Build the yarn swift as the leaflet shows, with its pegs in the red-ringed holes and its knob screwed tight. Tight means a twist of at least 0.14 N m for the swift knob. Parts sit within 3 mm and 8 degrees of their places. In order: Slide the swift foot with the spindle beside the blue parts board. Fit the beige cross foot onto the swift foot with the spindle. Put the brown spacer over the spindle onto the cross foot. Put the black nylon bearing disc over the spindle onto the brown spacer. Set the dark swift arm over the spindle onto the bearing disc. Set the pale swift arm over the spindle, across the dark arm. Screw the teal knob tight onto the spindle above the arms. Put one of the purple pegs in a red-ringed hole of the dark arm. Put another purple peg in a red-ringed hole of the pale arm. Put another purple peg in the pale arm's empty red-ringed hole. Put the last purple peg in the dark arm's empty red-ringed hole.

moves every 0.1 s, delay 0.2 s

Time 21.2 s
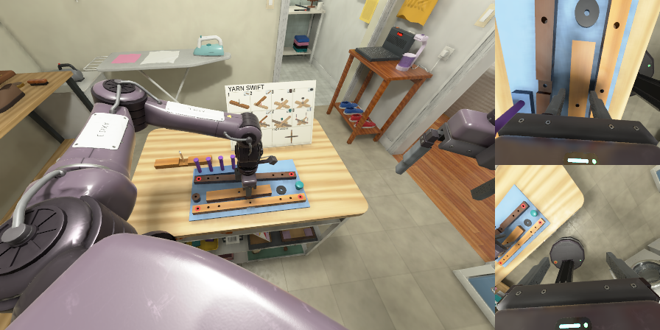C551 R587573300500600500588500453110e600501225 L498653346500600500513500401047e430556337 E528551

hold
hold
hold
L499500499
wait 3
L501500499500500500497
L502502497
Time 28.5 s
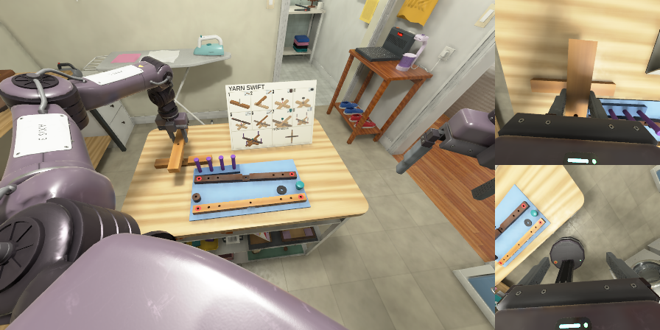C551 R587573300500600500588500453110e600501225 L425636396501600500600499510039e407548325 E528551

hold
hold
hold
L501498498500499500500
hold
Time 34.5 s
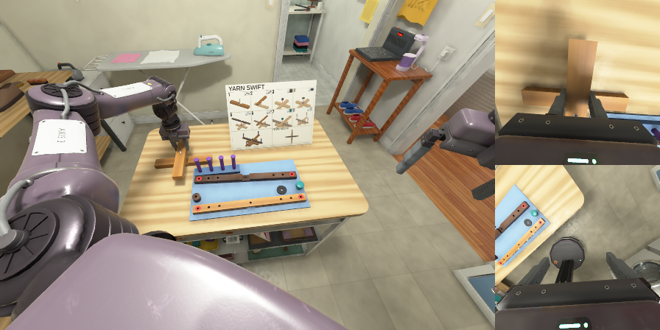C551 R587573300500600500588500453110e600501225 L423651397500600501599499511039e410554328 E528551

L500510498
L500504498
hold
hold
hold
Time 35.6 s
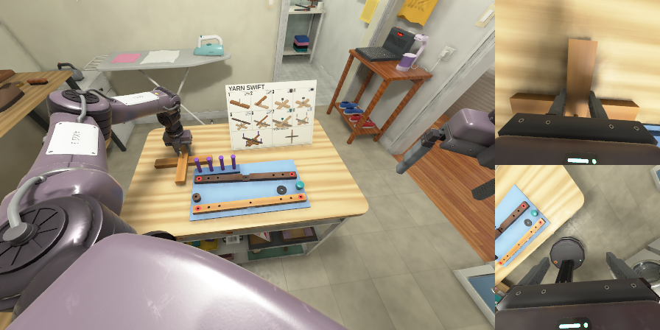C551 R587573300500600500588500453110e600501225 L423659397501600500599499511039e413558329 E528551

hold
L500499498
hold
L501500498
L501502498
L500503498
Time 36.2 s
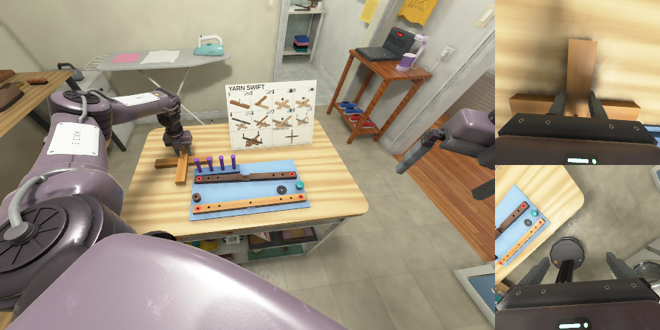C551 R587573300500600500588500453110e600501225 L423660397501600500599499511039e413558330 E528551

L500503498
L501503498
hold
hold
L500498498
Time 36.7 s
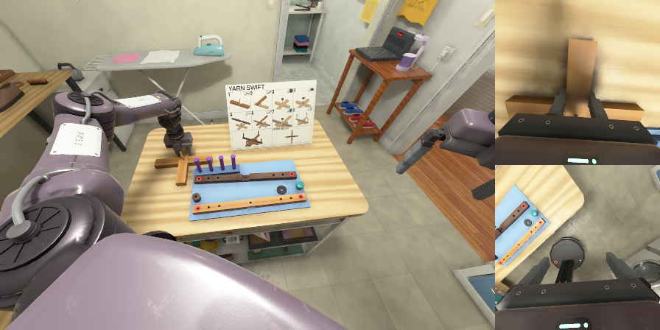C551 R587573300500600500588500453110e600501225 L423662397501600500599499511039e413559330 E528551

hold
L500499498500500500514
hold
hold
hold
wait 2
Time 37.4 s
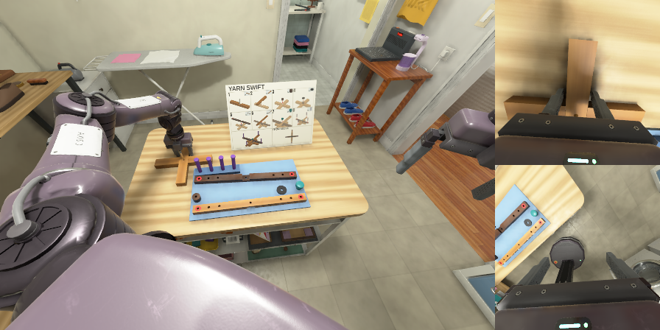C551 R587573300500600500588500453110e600501225 L423663397501600500599499511053e413559330 E528551

L501487498
L501475497500500500492
L501467489500501500500
L501466478500503500500
L502477466500508500500
L503492457500514500500
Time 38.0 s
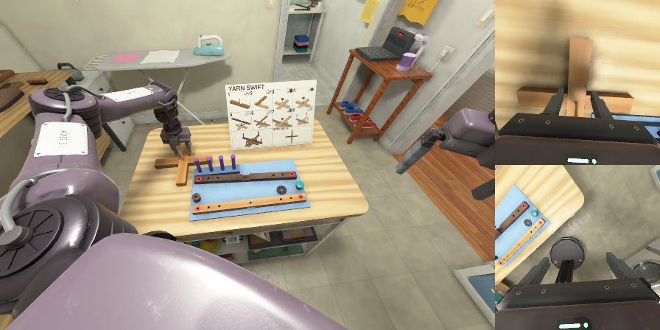C551 R587573300500600500588500453110e600501225 L423652394501600500600499510045e409556327 E528551

L504499454500517500500
L506501454500517500500
L510501456499517500500
L515501458499518500500
L520501459500518500500
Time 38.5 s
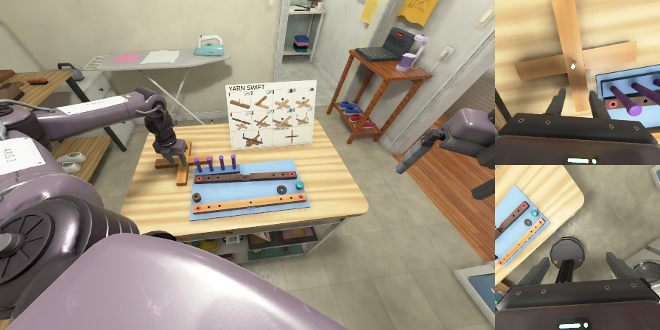C551 R587573300500600500588500453110e601501226 L425649374500600501599500485045e392555312 E528551

L523501460500517500500
L526501462500517500500
L528502465500517500500
L528501468499515500500
L526502471499512500500
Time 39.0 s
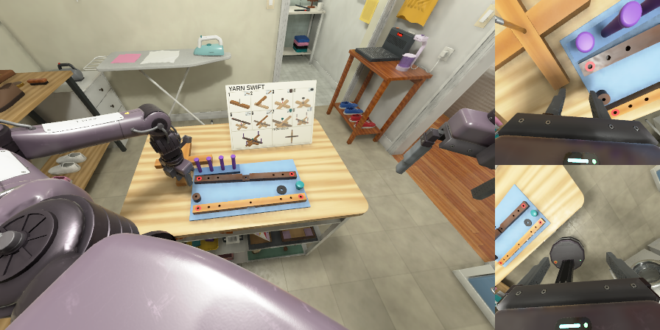C551 R587573300500600500588500453110e600501226 L437650350500600501587500450045e386556303 E528551

L519507480500507500500
L511511488
L505507494
hold
L500499498
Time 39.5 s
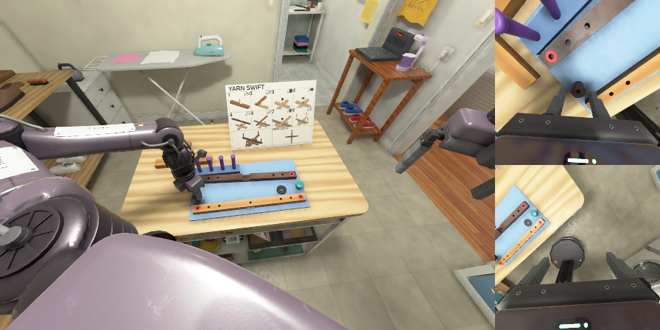C551 R587573300500600500588500453110e600501226 L447653340500600500578500438045e387556306 E528551

hold
L500500499
L500507499
L500514499
L500515499
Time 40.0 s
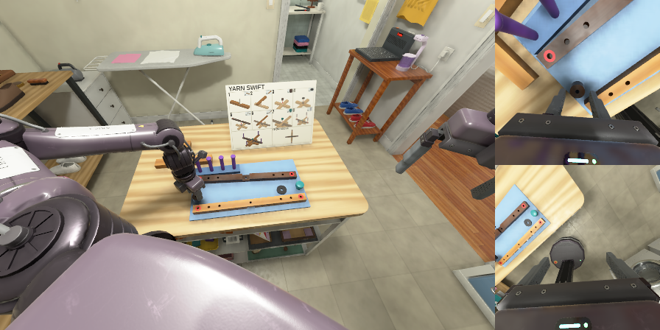C551 R587573300500600500588500453110e600501226 L448654339500600500579500438045e388556307 E528551

L500513499
L500507499
hold
hold
L501499498500500500460
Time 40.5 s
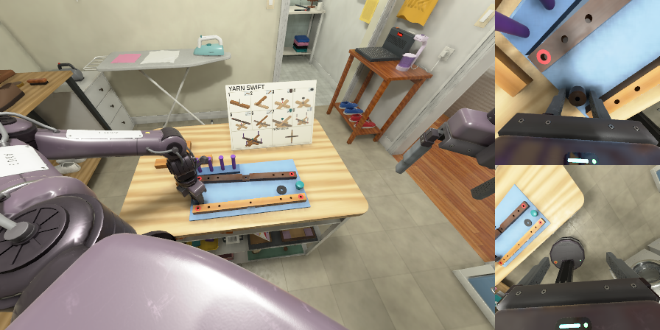C551 R587573300500600500588500453110e600501226 L447661339500600500578500438045e389557309 E528551

L501499499500500500460
L500499499500500500460
hold
hold
L501499498500500500469
hold
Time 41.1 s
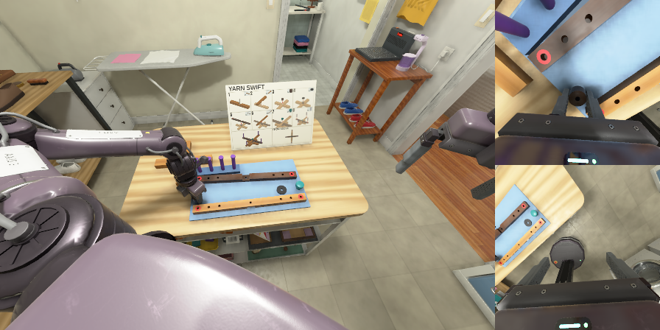C551 R587573300500600500588500453110e600501226 L447661339500600500579500438029e389557309 E528551

L500499499
hold
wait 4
L499490503
L496481509501501500500
L490479520500505500500
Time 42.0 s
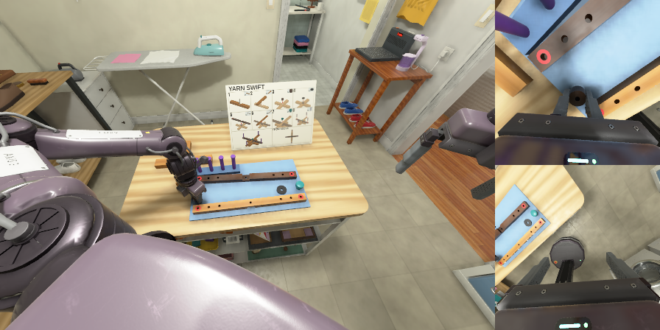C551 R587573300500600500588500453110e600501226 L447661339500600500579500438029e389557309 E528551

L484481531500509500500
L481482538500512500500
L480482542500515500500
L479481542500516501500
L480480541501516501500
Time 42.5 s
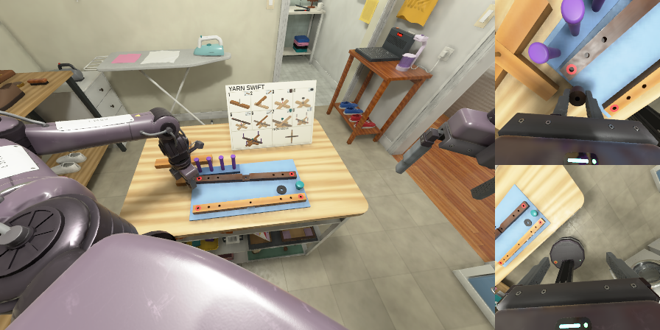C551 R587573300500600500588500453110e600501226 L441651353501600500570499429029e389556308 E528551

L480480541501516500500
L480481540501515500500
Re499500503 L481483537501513501500e518492520
L483485533500511501500
L488494524
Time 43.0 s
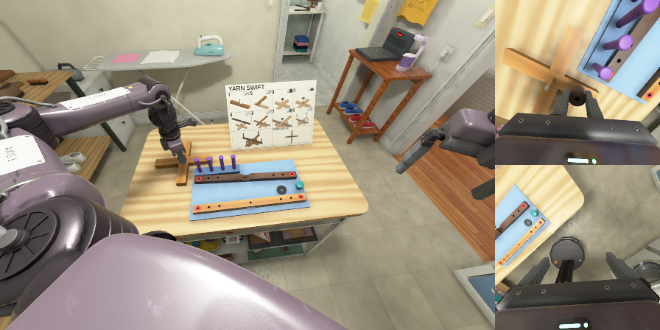C551 R587573300500600500588500453110e600501226 L430642374501600499548499412029e394554314 E528551

L494504513501502500500
L497505504
L499501499
hold
hold
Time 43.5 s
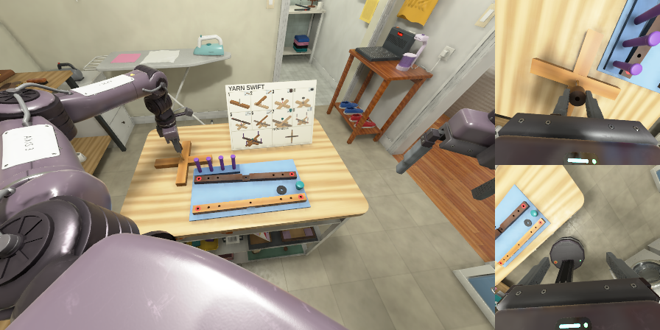C551 R587573300500600500588500453110e600501225 L424639388500600500536500407029e400552320 E528551

hold
L501501499
L501504498
L501504498
L500504498
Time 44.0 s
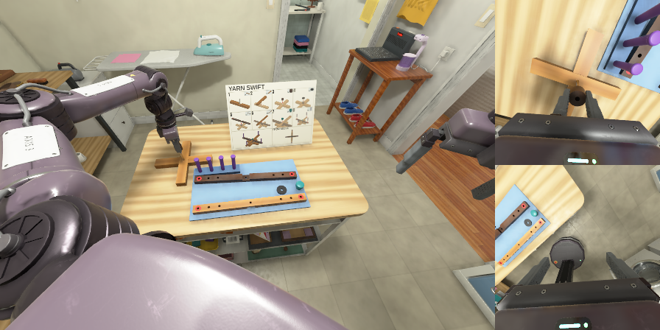C551 R587573300500600500588500453110e600501225 L424639388500600500537500407029e400553320 E528551

L500504498
L500504499
L501504499
L501504499
L501502499
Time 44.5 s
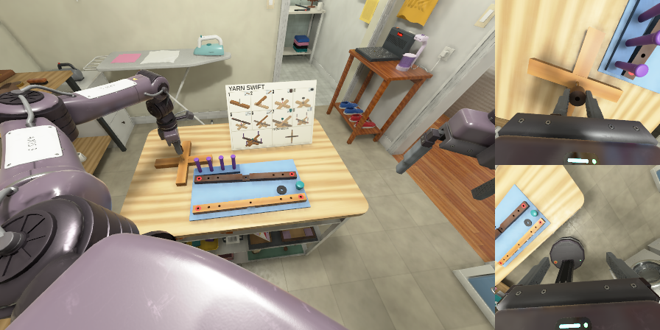C551 R587573300500600500588500453110e600501225 L424643388500600500537500407029e400553321 E528551

L500501498
hold
hold
hold
hold
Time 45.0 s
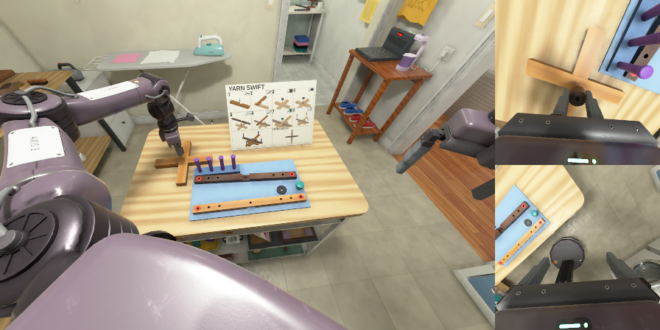C551 R587573300500600500588500453110e600501225 L424644388500600500537500407029e400554321 E528551

L501500498
L501500499
L500501499
L500502498
hold
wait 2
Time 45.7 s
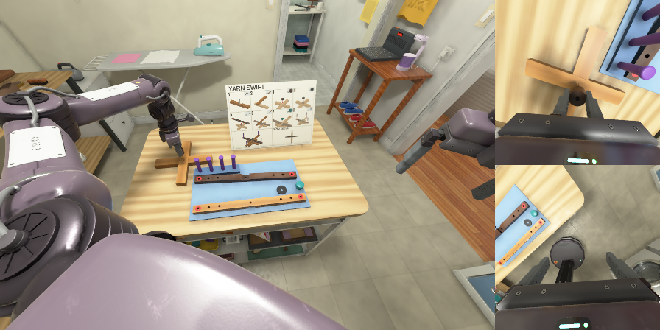C551 R587573300500600500588500453110e600501225 L424645388500600500537500407029e401554321 E528551

L501506499
L501513499
L500518499
L500519499
L500516498
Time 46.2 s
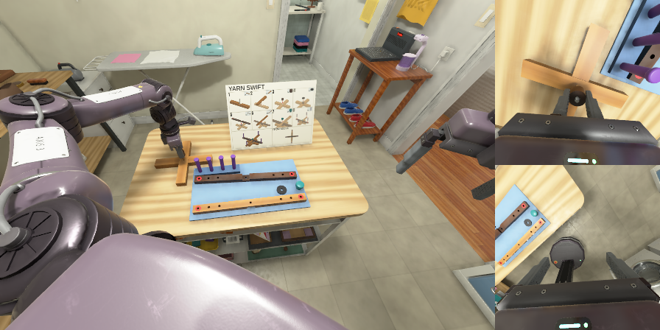C551 R587573300500600500588500453110e600501226 L424649388500600500537500407029e401555322 E528551

L500511498
L500505498
hold
hold
L501499499500500500516
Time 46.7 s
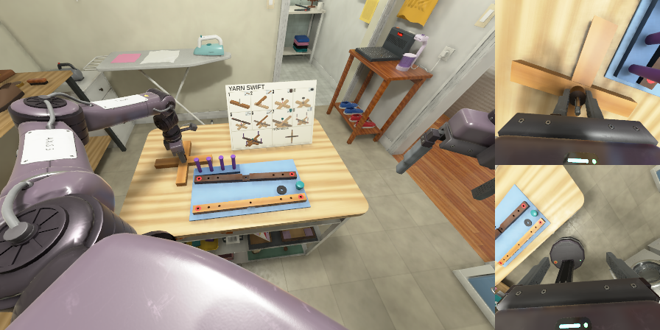C551 R587573300500600500588500453110e600501225 L424657388500600500537500407029e403557323 E528551

hold
hold
hold
hold
hold
hold
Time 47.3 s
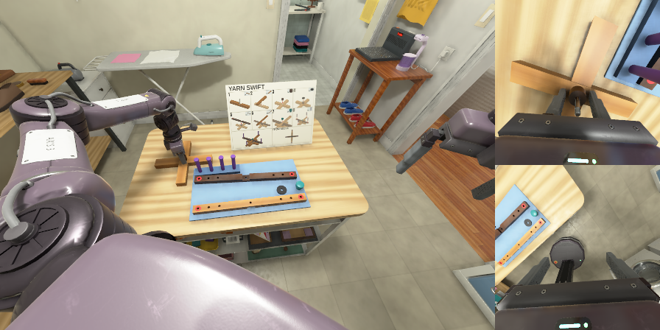C551 R587573300500600500588500453110e600501225 L424657388500600500537500407045e403557323 E528551

hold
L500488498
L500475498
L503463497
L508458496500501500515
L520462491500503501500
L535470487500506501500e505488503
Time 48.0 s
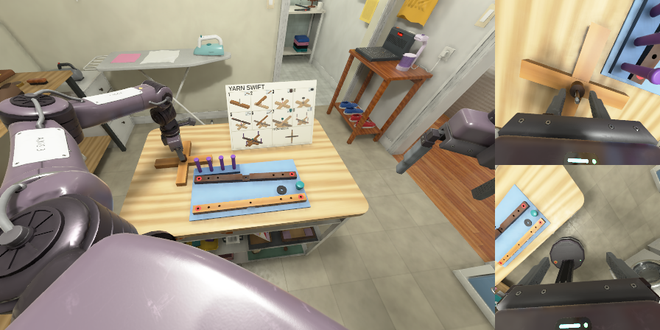C551 R587573300500600500588500453110e600501225 L424647388501600500537500407045e401555321 E528551

L543479485500511500500e508484506
L546485483500515500500e512485509
L546489482499517500500e515487511
L546490482499517500500e517488512
L546491482500517500500e520488513
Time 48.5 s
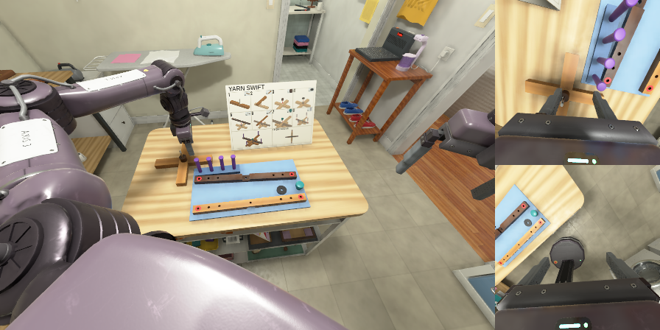C551 R587573300500600500588500453110e600501226 L443633382500600501521501402060e402548322 E528551

L547493482500517500500e523488514
L548495482500518500500e525487514
L548499482500518499500e528488514
L547502482500517499500e530492514
L546505482500517500500e534496515
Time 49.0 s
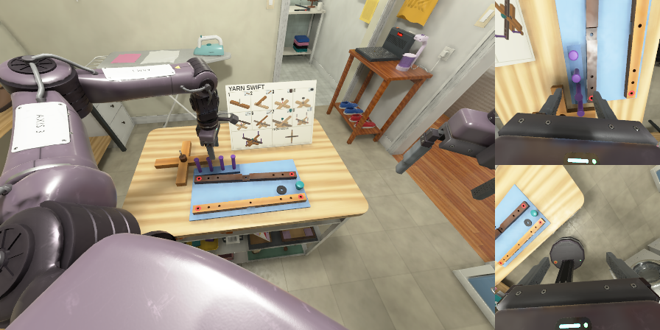C551 R587573300500600500588500453110e600501226 L468629372499600500488500401060e412542328 E528551

L546509482500518500500e538499515
L546512483500518500500e538500513
L544515483500517499500e538502511
L543517483500517499500
L542519484500517500500
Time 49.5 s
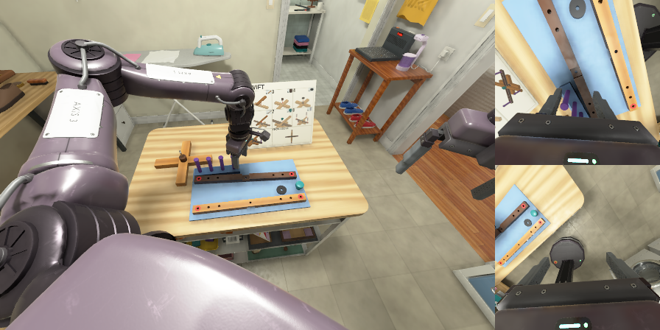C551 R587573300500600500588500453110e600501226 L494633363499600500455500411060e430539336 E528551

L543520485500517500500
L543520484500517500500
L542520484500516499500
L539519485500512499500
L534518487501508500500
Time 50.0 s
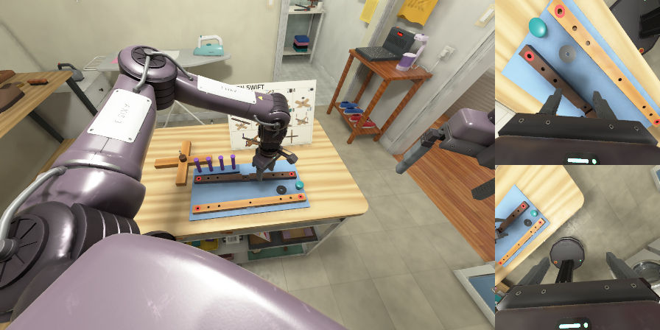C551 R587573300500600500588500453110e600501225 L518644355499600500429499430060e453543339 E528551

L522517491501504500500
L511515495
L503509498
hold
hold
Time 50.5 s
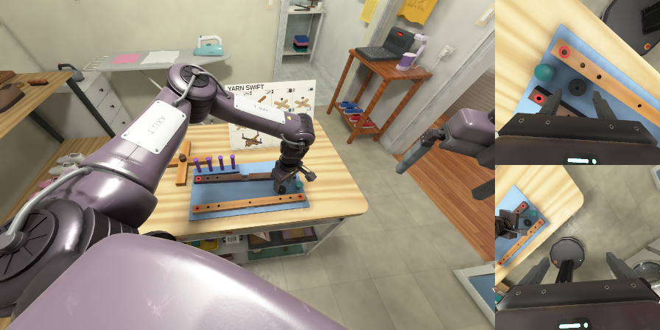C551 R587573300500600500588500453110e599501226 L533654349499600500420499440060e468550338 E528551

hold
hold
hold
L498500500
L497500501
hold
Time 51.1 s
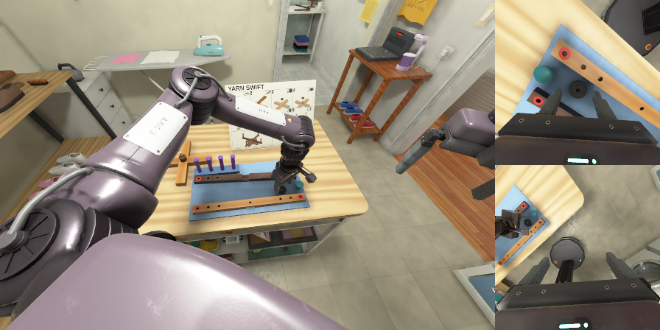C551 R587573300500600500588500453110e599501225 L533655349500600500420500440060e469551338 E528551

hold
hold
L500500499500500500495
L500503498
L499505498
L499505498
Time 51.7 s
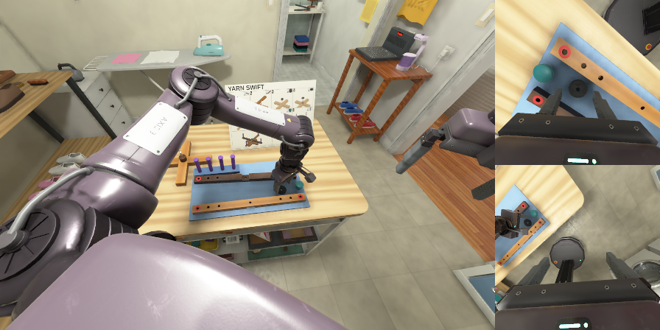C551 R587573300500600500588500453110e600501225 L533656349500600500420500440060e469551338 E528551

L499504499
L499504499
L499504499
L499504499
L499504499
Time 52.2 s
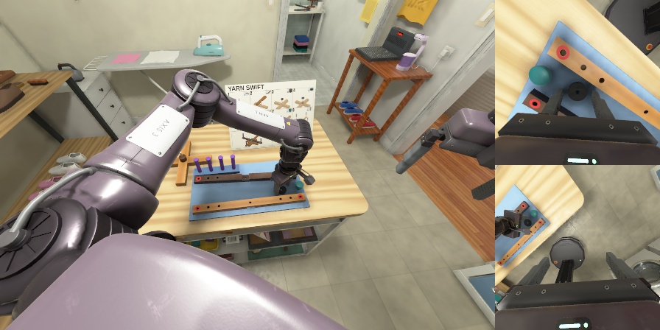C551 R587573300500600500588500453110e600501225 L533659349499600500420500440055e469552337 E528551

L499504499
L499503500
L499502500
L499500499
hold
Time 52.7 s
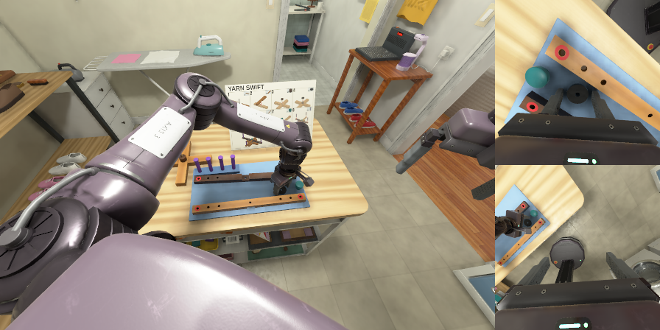C551 R587573300500600500588500453110e600501225 L533661349500600500420500440055e470554337 E528551

L499499499500500499460
L499499499500500499460
L499499499500500500460
hold
hold
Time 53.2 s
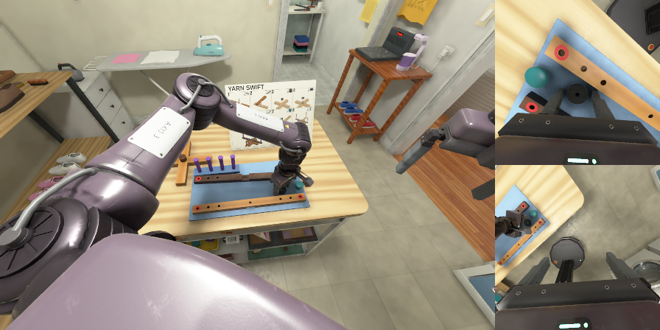C551 R587573300500600500588500453110e600501225 L533661349500600500420500440055e469554337 E528551

L499500499500500500461
hold
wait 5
L495489501
L488479503
L475475508
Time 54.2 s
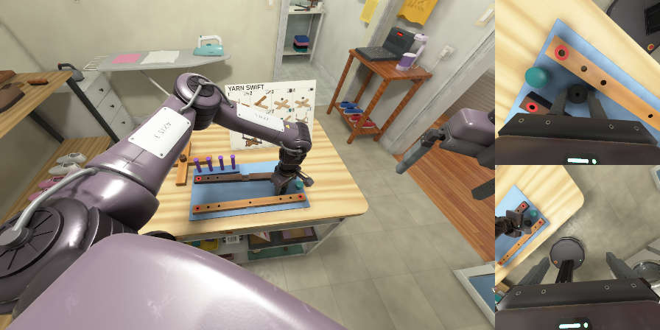C551 R587573300500600500588500453110e599501225 L533661349500600500420500440038e469554337 E528551

L462476512
L455475515
L454475516e461481499
L454475515
L454474515
